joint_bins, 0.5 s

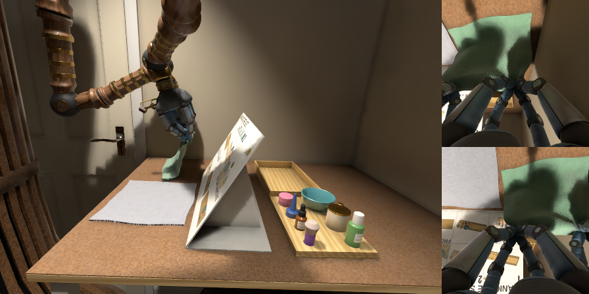R joints 7 72 -114 110 45 -85 76, 508 115 172, 36 -4 -93, 75 61 26, 1, tips 0 -10 179, 11 0 177, 1 11 178, -12 5 178. L joints -21 -12 26 130 10 -98 -54, 521 273 170, 36 -6 -93, -54 80 -26, 10, tips 0 11 179, 14 -2 178, 1 -19 176, -11 -3 178. Torso joints 664. Base. Camera 505 -675 349, 17 95 -27, 99 -17 4

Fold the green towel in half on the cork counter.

120 150 133 155 116 87 152 0 128 128 128 128 128 128 128 128 128 128 128 128 130 132 129 158 134 138 131 0 128 128 128 128 128 128 128 128 128 128 128 128 128 128 128 128
